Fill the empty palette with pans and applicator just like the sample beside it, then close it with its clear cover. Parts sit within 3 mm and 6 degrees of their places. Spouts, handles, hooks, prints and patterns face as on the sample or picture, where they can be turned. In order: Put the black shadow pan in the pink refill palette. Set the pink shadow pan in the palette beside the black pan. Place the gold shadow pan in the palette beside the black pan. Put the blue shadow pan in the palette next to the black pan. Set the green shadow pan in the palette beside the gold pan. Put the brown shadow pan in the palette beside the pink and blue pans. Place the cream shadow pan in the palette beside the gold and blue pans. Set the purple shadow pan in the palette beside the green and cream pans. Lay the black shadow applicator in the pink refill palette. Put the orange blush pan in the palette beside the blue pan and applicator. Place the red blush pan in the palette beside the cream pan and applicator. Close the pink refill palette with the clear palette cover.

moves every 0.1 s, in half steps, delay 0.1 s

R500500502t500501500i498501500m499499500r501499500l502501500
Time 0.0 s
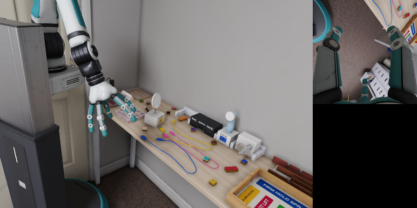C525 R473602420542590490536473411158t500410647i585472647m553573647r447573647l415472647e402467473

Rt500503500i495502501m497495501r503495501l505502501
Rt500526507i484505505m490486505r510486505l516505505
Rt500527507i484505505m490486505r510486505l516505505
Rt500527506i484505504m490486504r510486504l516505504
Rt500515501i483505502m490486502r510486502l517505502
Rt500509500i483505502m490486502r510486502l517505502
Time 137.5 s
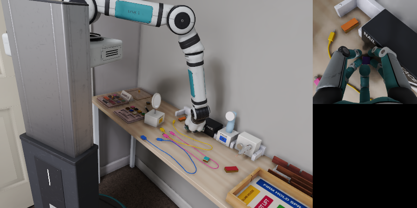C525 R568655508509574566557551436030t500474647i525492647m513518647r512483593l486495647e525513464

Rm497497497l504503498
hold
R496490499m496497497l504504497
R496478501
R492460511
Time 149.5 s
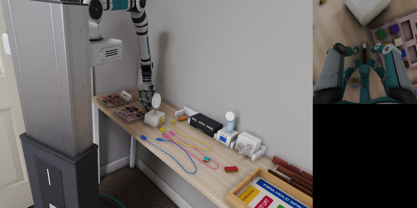C525 R502650561511594469420527553032t500464647i535489647m508512647r512483593l486496646e474500537

R501524496
R499520496
R500510498
R500506498
hold
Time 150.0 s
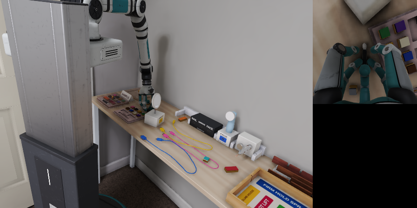C525 R502655561511594469420527553032t500464647i535489647m508512647r512483593l486496646e475506538

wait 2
Rm497497500l504501500
hold
Rm498497500
Rm498497500l503501500
Rm497496499l505502499
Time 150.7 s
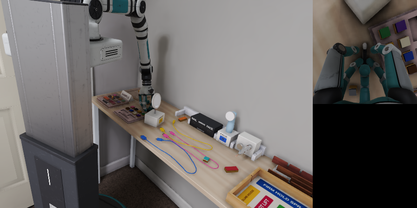C525 R502656561511594469420527553030t500464647i535489647m507509647r512483593l489496647e475506538

Rm496495498l506503499
Rm495495497l507504497
Rm494495495l507505496
Rm495497496l506506495
hold
hold
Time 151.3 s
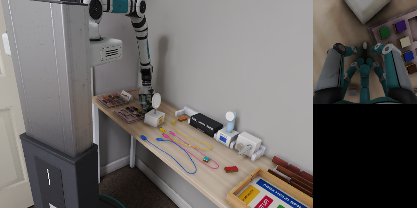C525 R502656561511594469420527553030t500464647i535489647m507509647r512483593l491497647e475506538

hold
hold
R500496498
hold
R502492498
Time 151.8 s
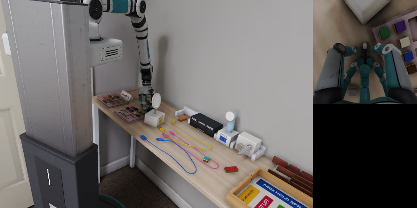C525 R502656561511594469420527553030t500464647i535489647m508510647r512483593l490498647e475506538

R501490496
R500486498
R500484498
R502484498
R500490498
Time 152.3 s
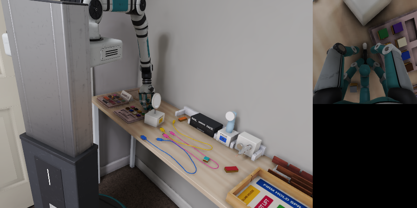C525 R502653561511595469420527553030t500464647i535489647m508510648r512483593l490498647e475503538

R500494498
hold
hold
hold
R497494495
R491486491500498500500
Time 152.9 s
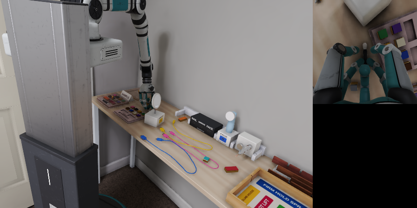C525 R502652561511594469420527553030t500464647i535489647m508510648r512483593l490498647e475502538

R480482481500494500500
R468480471500490500500
R451482461500486500500
R442484454500484500500
R433490446500482500500
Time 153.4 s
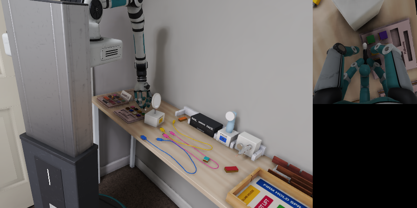C525 R493648554513594470415527546030t500464647i535489647m508510648r512483593l490498647e471495538

R429494442500480500500
R428498440500478502500
R429502442500478502500
R437508447500482500500
R446510454500486500500
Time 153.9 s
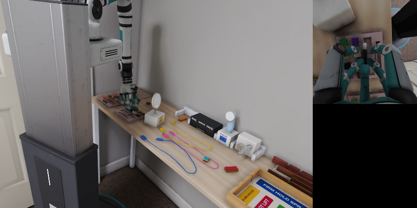C525 R474647540519594473408527529030t500464647i535489647m508510648r512483593l490498647e460488540

R462512467500490500500
R479514479500494502500
R491510489
R499506496500498500500
hold
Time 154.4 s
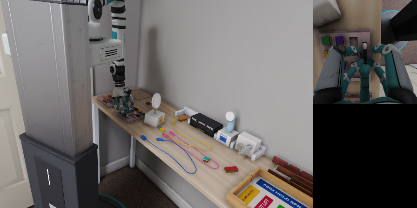C525 R467651534520595474406526523030t500464647i535489647m508510648r512483593l490498647e453490542

hold
hold
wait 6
R501500496
R501504496
R500506498
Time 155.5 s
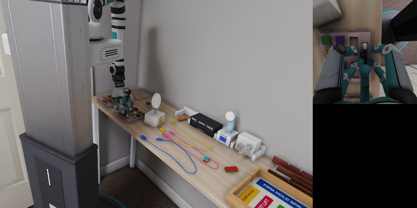C525 R467651534521594475406527522030t500464647i535489647m508510648r512483593l490498647e453490543

R500506498
R500506498
R500506498
hold
hold
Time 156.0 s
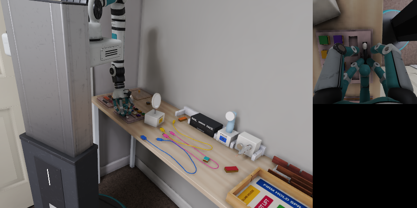C525 R467653534521594475406527522030t500464647i535489647m508510648r512483593l490498647e453492543

hold
R503498496m504506501l493498501
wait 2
Rm504506500l493497500
Rm504506500l496498500
Rm505505500l498499500
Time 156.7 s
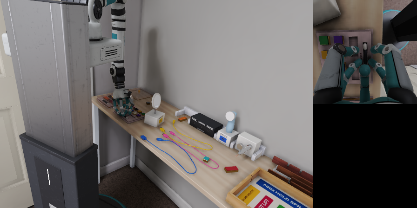C525 R467653534521594475406527522034t500464647i535489647m511515648r512483593l484496648e453492543

Rm501501500
Rm499498500
Rm497496500l501501500
Rl502501500
Rm497497500
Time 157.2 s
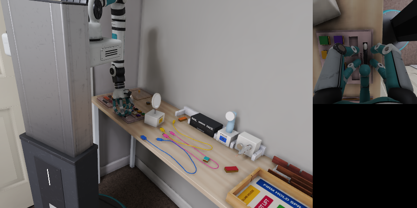C525 R467653534521594475406527522037t500464647i535489647m513517648r512483593l482495647e453492543

Rm496496499l501500500
Rm495495499l499500500
Rm495495498
Rm495496497
Rm497498497
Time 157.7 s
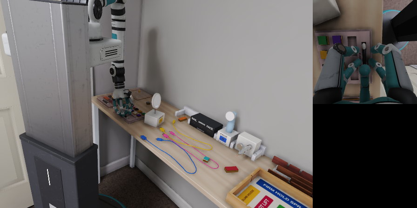C525 R467653534521594475406527522034t500464647i535489647m510514648r512483593l483495647e453492543

R500498498m499501498
R500492498m502502500
R500482498m504503502
R508472501m503503501l499499500
R517464508
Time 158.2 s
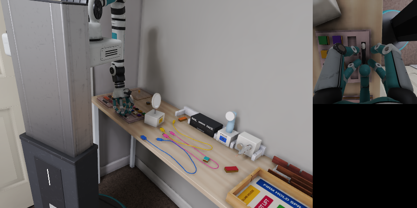C525 R467651534521594475406527522033t500464647i535489647m509514646r512483593l483495647e453490543

R537450521498502500500m501502500l499499499
R558434534496502497500m501501500l499499499
R569426540
R573428540496500497500
R579432541497502495500
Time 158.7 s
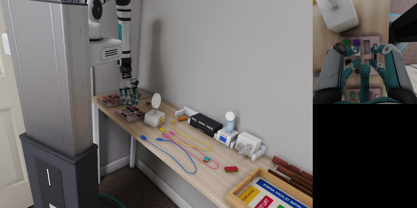C525 R478637541521594473407528523035t500464647i535489647m512516647r512483593l481494646e459478537

R581436539497502495500
R586442536496502497500
R591446531494502497500
R598456524495500495500
R603468516495500495500
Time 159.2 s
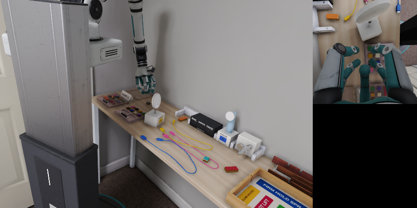C525 R501620552523592469408531523035t500464647i535489647m512516647r512483593l481494646e468471530

R607486501495502495500
R607504488497502495500
R603524474497500495500
R598536465497500495500
R590548460497500495500
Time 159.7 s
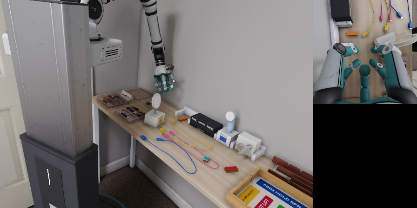C525 R529619551526590465409535522035t500464647i535489647m512516647r512483593l481494646e482477526

R584556461497500494500
R578564460497500494500
R574568464497500495500
R558566472496500497500
R539560479499500496500
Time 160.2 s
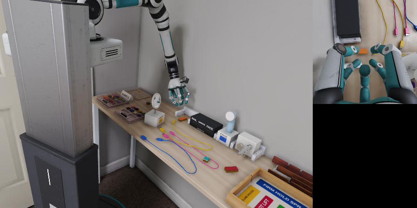C525 R552634541528588461410539522035t500464647i535489647m512516647r512483593l481494646e495495523

R520546489
R507530493500500498500
R502516498
R500508498
hold
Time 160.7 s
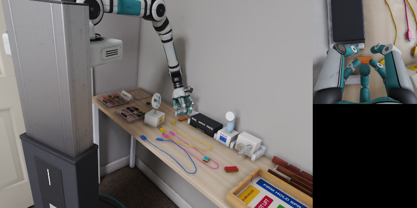C525 R558646538529587460411540522035t500464647i535489647m512516647r512483593l481494646e498508521

hold
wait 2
R498498500
R496498499
hold
hold
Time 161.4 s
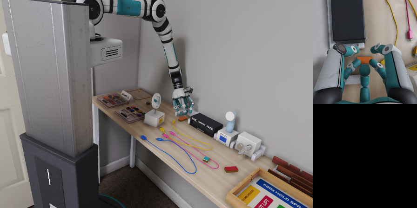C525 R558646538530587460411540522035t500464647i535489647m512516647r512483593l481494646e498508521

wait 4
Rt500510500i491503500m504506499l493498499
hold
Ri491503500m504506499l493498499
Rm505507500l491497501
Rm506507501l490497501
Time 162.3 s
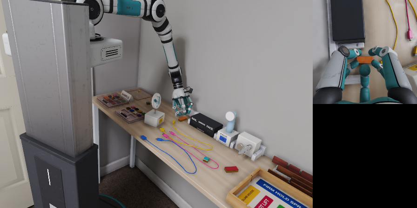C525 R558646538530587460411540522033t500473647i526491647m515522646r512483593l475492645e498508521

Rm506508501l490497501
Rm506508501l491497501
hold
hold
hold
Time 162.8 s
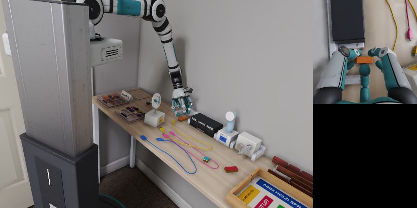C525 R558646538530587460411540522042t500474647i525492647m523532647r512483593l462488647e498508521

R501508496
R501520496
R501528494
R503528496
R501524496
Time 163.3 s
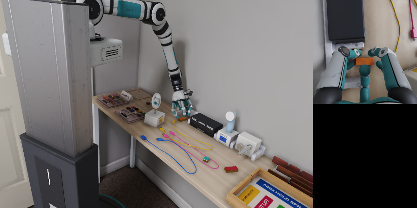C525 R558651538529587460411540522042t500474647i525492647m524533647r512483593l462488647e499512521

R500514498
R498506498
R500500500
hold
hold
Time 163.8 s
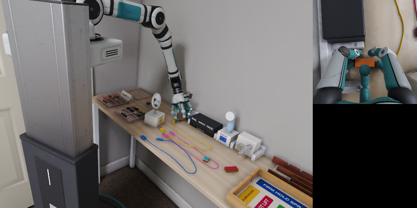C525 R558654538530587460411540522042t500474647i525492647m524533647r512483593l462488647e499516521

Rm496495500l505502500
hold
hold
Rl503501500
Rm498498499l505501499
Rm497497498l506501498
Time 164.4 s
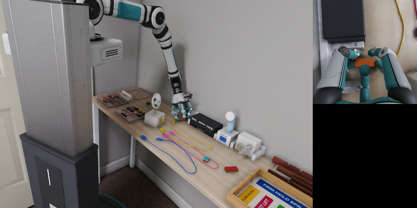C525 R558654538530587460411540522040t500474647i525492647m521529647r512483593l465489647e499516521

Rm496496497l507502497
Rl508503497
Rm495495497l507505497
Rl506506498
hold
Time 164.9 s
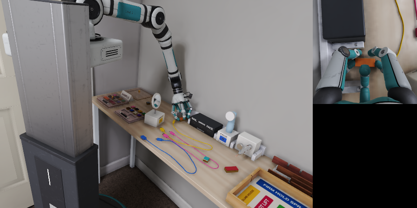C525 R558654538530587460411540522039t500474647i525492647m521529646r512483593l468488646e499516521

hold
R498490500
R496478499
R489460507500496500500
R478446513500494500500
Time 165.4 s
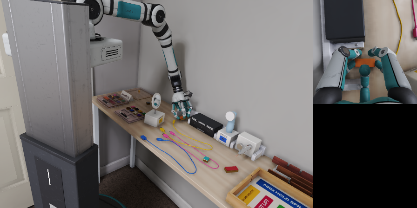C525 R558651538530587460411540521039t500474647i525492647m521529646r512483593l467490647e499514521

R460432525500488500500
R443428535498482500500
R428428543498476500500
R419434543498472500500
R414442541498468500500
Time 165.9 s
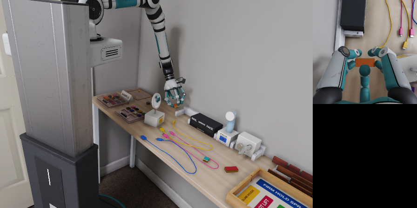C525 R544633547536586465409541506039t500474647i525492647m521529646r512483593l467490647e491494526

R409450534498462500500
R403458529498456498500
R398464522498452498500
R395474514498448500500
R394486506498444500500
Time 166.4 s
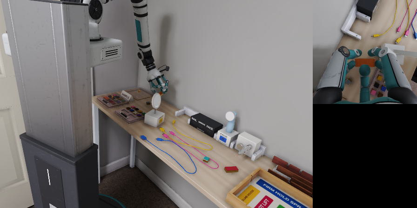C525 R519622556549585481415542470039t500474647i525492647m521529646r512483593l467490647e473476531

R400502496500442500500
R406514491500444502500
R415526486500448502500
R420534481500450502500
R423544475500448502500
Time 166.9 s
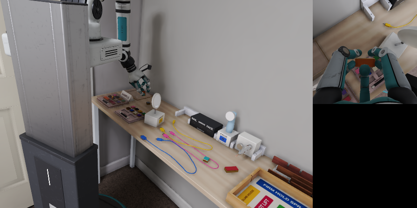C525 R493625556553585506441542431039t500474647i525492647m521529646r512483593l467490647e457471534

R423550473499448504500
R425560472497448504500
R427566470497448504500
R441566474499456504500
R458556480500468502500
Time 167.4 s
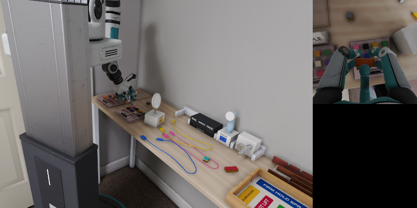C525 R472641549542586527478539411039t500474647i525492647m521529646r512483593l467490647e448483542

R477542489500482502500
R491528493502492502500
R499514496
R501506496500498500500
hold
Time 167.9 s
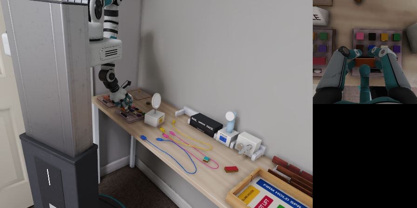C525 R467650548538587533488539409039t500474647i525492647m521529646r512483593l467490647e446495545

R500498498500500500500
hold
hold
R502498498
hold
R502498498
R504498499
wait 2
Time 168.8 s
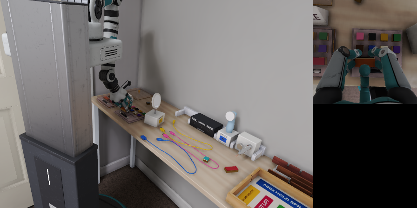C525 R468650548538587532489539409039t500474647i525492647m521529646r512483593l467490647e446495545

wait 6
R501500496
hold
hold
R500498498
hold
hold
R500500498502502500500
R502502498504504503500
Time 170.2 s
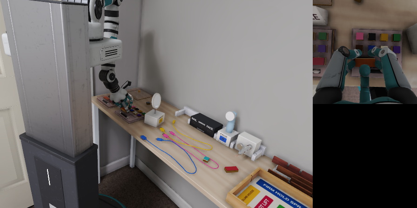C525 R468650548538587532489539409039t500474647i525492647m521529646r512483593l467490647e446495545

R504504499
R504506499502502502500
R502506498502502502500
R500504498504502503500
R500502498
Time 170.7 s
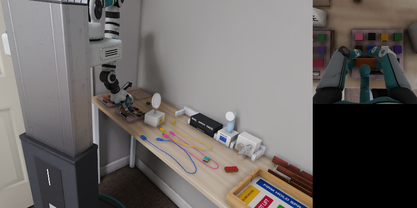C525 R468651548537587533486541410039t500474647i525492647m521529646r512483593l467490647e448497545

hold
hold
Rt500490500i507498499m503504500l493498500
Rm505507500l491497500
Ri508497500m506508500l492497499
Ri506498501m503505500l494498500
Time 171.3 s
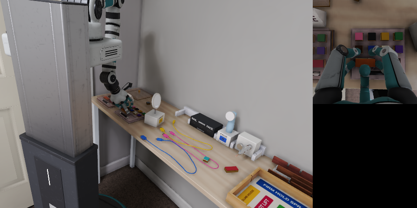C525 R468652548537587534485542410046t500467647i529491646m524531646r512483593l463489646e448498545

Rt500499500m499500500l500499500
Rm497497500l502500500
Rl503501500
hold
hold
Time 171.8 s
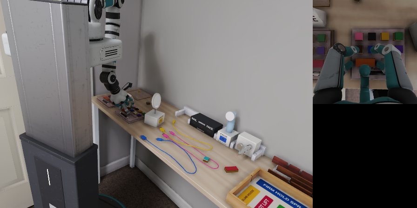C525 R468652548537587534485542410050t500464647i534489647m525534646r512483593l460487646e448498545

R502490498
R503480496
R503472496500502500500
R505466495
R515448492498506502500
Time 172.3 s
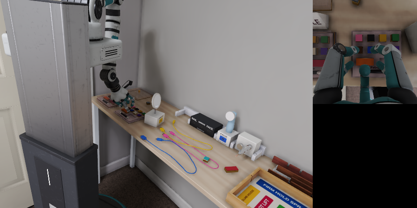C525 R469648548537587534484542410049t500464647i534489647m524533646r512483593l461488646e448494544

R526430487498510502500
R532424484500512502500
R535426479500514502500
R539426477498516502500
R542428475498516502500
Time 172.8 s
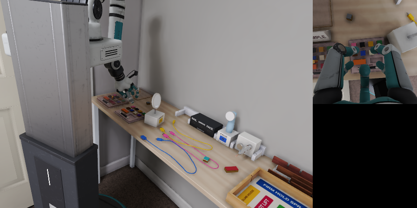C525 R476630544538588529474540412049t500464647i534489647m524533646r512483593l461488646e454476537

R544430472498518502500
R549432466497522504500
R554432461497526504500
R561434454498530502500
R563440450498532502500
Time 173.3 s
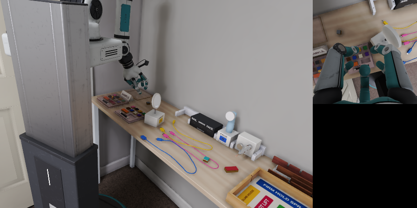C525 R489611535541589519456537418049t500464647i534489647m524533646r512483593l461488646e462455522

R564448446500534502500
R566456444500534502500
R564462442498534502500
R564468442498534502500
R562474442498534500500
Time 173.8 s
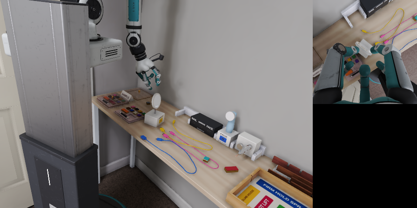C525 R507599520542591505432535436049t500464647i534489647m524533646r512483593l461488646e469442504

R563478440500534500500
R561482440500534500500
R563486438498532500500
R563490438498532500500
R563492436500532500500
